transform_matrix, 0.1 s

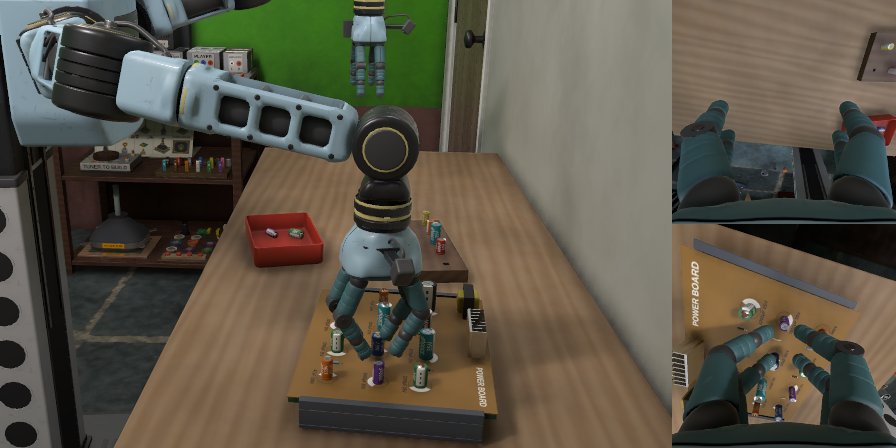R 469 -571 80, -1 -1 -100, -99 -14 1, 20, tips 18 -18 131, 19 18 131, -19 18 131, -19 -18 131. L 543 177 232, 0 0 -100, 0 -100 0, 112, tips 19 66 131, 19 -66 131, -19 -66 131, -19 66 131. Base. Camera 359 -1288 480, 8 93 -35, 100 -8 2
right matrix: 0.138 -0.990 -0.013 0.469 -0.990 -0.137 -0.012 -0.571 0.011 0.014 -1.000 0.080; gripper: 0.020; thumb: 0.018 -0.018 0.131; index: 0.019 0.018 0.131; middle: -0.019 0.018 0.131; ring: -0.019 -0.018 0.131
left matrix: 1.000 0.000 -0.003 0.543 0.000 -1.000 0.002 0.177 -0.003 -0.002 -1.000 0.232; gripper: 0.112; thumb: 0.019 0.066 0.131; index: 0.019 -0.066 0.131; middle: -0.019 -0.066 0.131; ring: -0.019 0.066 0.131
base: 0.000 0.000 0.000

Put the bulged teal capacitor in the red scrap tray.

right matrix: 0.086 -0.996 -0.014 0.477 -0.996 -0.085 -0.011 -0.530 0.009 0.015 -1.000 0.108; gripper: 0.025; thumb: 0.018 -0.020 0.131; index: 0.019 0.021 0.131; middle: -0.019 0.021 0.131; ring: -0.019 -0.021 0.131
left matrix: 1.000 0.000 -0.002 0.543 0.000 -1.000 0.000 0.177 -0.002 0.000 -1.000 0.232
